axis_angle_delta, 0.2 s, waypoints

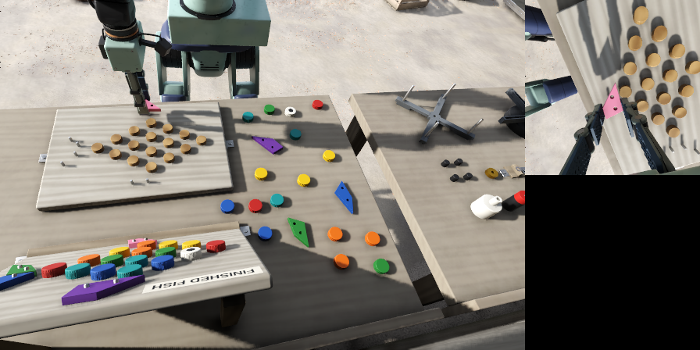R 269 -175 77, 0 1 -100, 100 -2 -1, 33. Base. Camera 868 -23 639, -53 18 -83, 14 98 13

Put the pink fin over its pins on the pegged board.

position: -0.6 -1.9 -0.6; rotation: -0.10 -0.01 0.99 4.4; gripper: 0.0
base: 0.0 0.0 0.0
